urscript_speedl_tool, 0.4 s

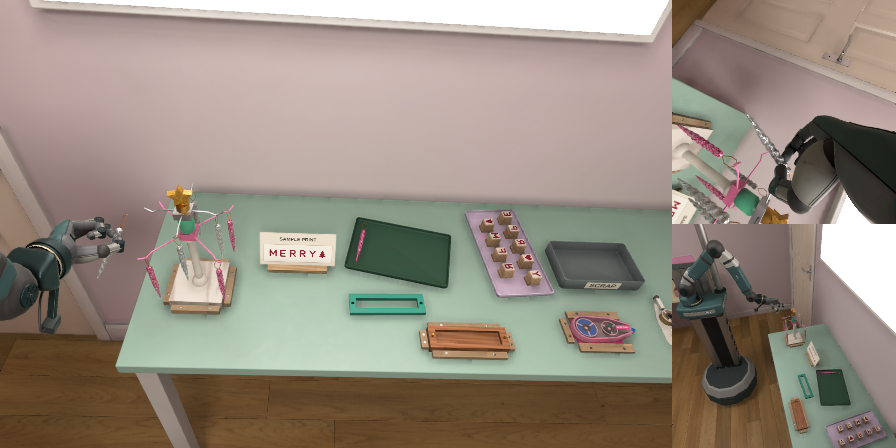R -337 639 565, 69 40 60, -69 10 72, 1, tips 18 35 106, 18 58 108, 7 44 67. Base. Camera 872, 4 72 69, 100 -6 0

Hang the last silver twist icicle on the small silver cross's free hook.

speedl(in_tool([-0.043, 0.101, 0.026, -0.11, -0.59, -0.24]), a=5)
rq_move(254)
set_thumb([0.000, 0.000, 0.000])
set_index([0.000, 0.000, 0.000])
set_middle([0.000, 0.000, 0.000])
set_base([0.000, 0.000, 0.000])
